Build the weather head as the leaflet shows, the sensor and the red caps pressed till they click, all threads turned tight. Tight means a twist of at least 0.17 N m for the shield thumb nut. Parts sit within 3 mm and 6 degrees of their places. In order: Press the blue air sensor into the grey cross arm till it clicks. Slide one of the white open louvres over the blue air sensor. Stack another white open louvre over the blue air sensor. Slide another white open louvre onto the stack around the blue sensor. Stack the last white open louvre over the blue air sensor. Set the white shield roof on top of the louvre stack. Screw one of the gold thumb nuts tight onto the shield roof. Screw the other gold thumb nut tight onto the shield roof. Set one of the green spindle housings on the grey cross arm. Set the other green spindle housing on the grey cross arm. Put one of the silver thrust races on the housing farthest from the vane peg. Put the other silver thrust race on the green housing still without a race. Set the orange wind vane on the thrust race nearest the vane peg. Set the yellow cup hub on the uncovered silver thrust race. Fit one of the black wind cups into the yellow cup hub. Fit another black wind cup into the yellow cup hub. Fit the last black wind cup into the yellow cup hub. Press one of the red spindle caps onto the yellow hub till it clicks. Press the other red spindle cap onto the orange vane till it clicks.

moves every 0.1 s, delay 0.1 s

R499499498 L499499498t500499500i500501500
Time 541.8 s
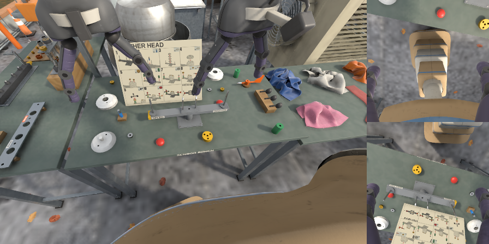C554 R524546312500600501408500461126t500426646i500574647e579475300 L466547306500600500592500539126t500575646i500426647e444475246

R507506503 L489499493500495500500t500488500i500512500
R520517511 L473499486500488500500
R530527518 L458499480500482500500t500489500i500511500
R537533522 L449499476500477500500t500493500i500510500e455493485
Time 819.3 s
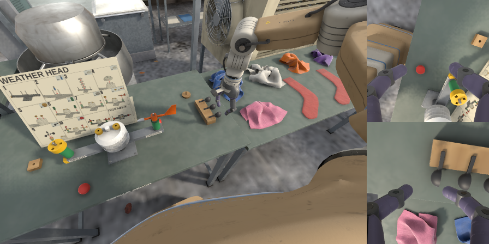C554 R543622360500600499455501589040t500471646i500528647e581527331 L378584261500600500432500573056t500537646i500464646e371505209

hold
R501499499500500500500
hold
hold
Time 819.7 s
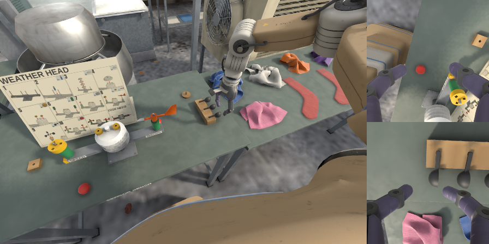C554 R543623361500600500461500592040t500471646i500528647e581528331 L378584261500600500432500573056t500537646i500464646e371505209

hold
hold
hold
R502499499 L502498499
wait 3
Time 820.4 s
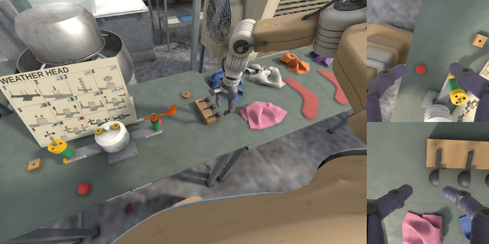C554 R543623361500600500461500592040t500471646i500528647e581528331 L379584261500600500432500573056t500537646i500464646e371505209

R501512501
R501524503500499500500
R502527502
R501523500
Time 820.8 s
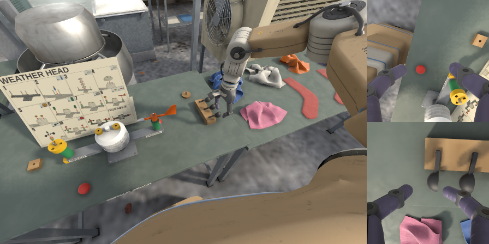C554 R543630362500600499460501592040t500471646i500528647e579532332 L379584261500600500432500573056t500537646i500464646e371505209

R501517498
R501510498
R501504499
R501501499
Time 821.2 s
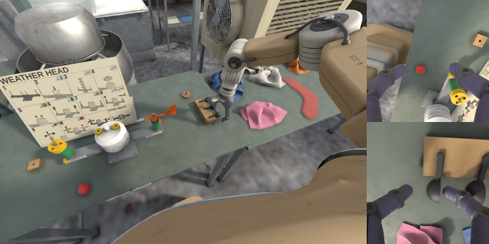C554 R543637362500600499460501592040t500471646i500528647e577537332 L379584261500600500432500573056t500537646i500464646e371505209

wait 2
Rt500505500i500495500
R501499498
Rt500505500i500495500
Rt500505500i500494500
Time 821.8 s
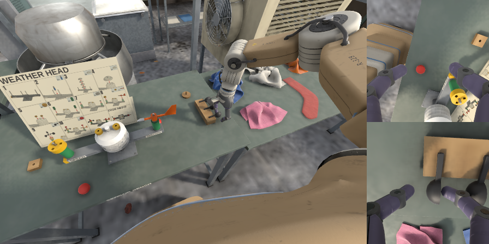C554 R543637362500600500460500592034t500475646i500525647e578537332 L379584261500600500432500573056t500537646i500464646e371505209

Rt500505500i500495500
Rt500505500i500494500
Rt500505500i500494500
Rt500505500i500494500
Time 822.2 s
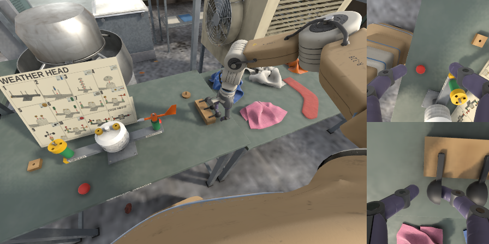C554 R543637362500600500460500592022t500481646i500519647e578537332 L379584261500600500432500573056t500537646i500464646e371505209

Rt500505500i500494500
Rt500505500i500494500
Rt500505500i500494500
Rt500505500i500494500
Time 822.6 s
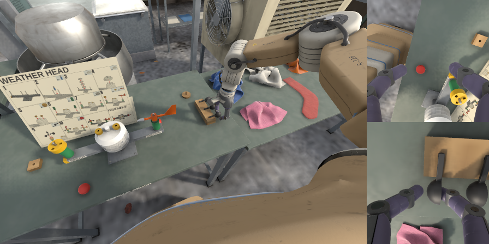C554 R543637362500600500460500592009t500486646i500512647e578537332 L379584261500600500432500573056t500537646i500464646e371505209

Rt500505500i500494500
Rt500501499i500498499
Rt500506497i500489495
Rt500512494i500481490
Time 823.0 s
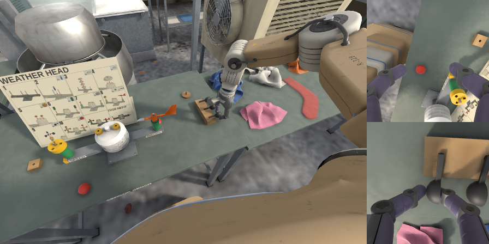C554 R543637362500600500460500592002t500490647i500509648e578537332 L379584261500600500432500573056t500537646i500464646e371505209

Rt500516492i500476487
Ri500477487
Rt500516492
hold
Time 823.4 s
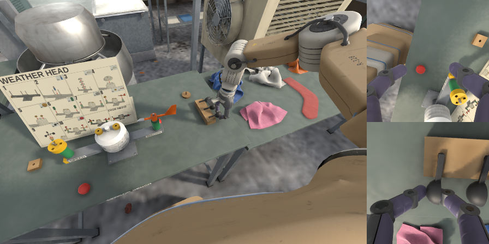C554 R543637362500600500460500592000t500491645i500507646e578537332 L379584261500600500432500573056t500537646i500464646e371505209

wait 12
R501498499499500503500
R501497499498500507500
R502495500497500508500
R501492499
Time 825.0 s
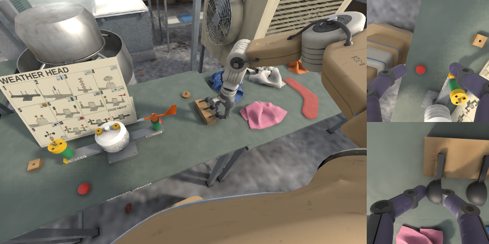C554 R543637362496600498460500592000t500491645i500507646e580538331 L379584261500600500432500573056t500537646i500464646e371505209

R498483498500498501500e499488501
R495472497501496500500
R486463493501488500500
R473459487502475499500
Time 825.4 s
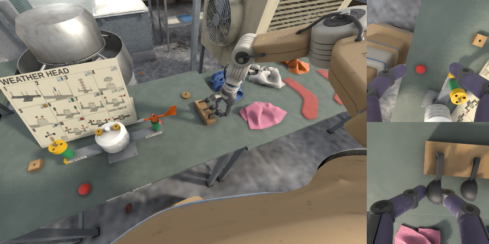C554 R542631362492600497457499590000t500491645i500507646e582534331 L379585261500600500432500573056t500537646i500464646e371505209

R462456483504465499500
R458457482504462499500
R458458482503462498500e464468498
R457458482503462498500
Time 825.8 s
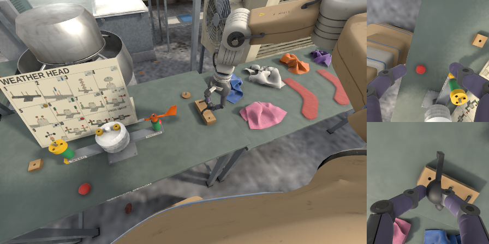C554 R528614356494600499422496563000t500491645i500507646e576522331 L379585261500600500432500573056t500537646i500464646e371505209

R459459482503462498500
R459459482502462498500
R459466482502462497500
R460477482502463497500
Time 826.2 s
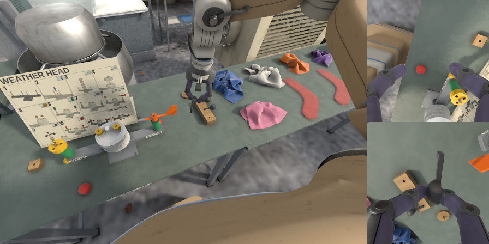C554 R510595348498600502401497510000t500491645i500507646e560508327 L379585261500600500432500573056t500537646i500464646e371505209

R462486484501465498500
R469493486501470498500e465492486
R476496489501476499500e471494487
R483497492501483499500 L502498499
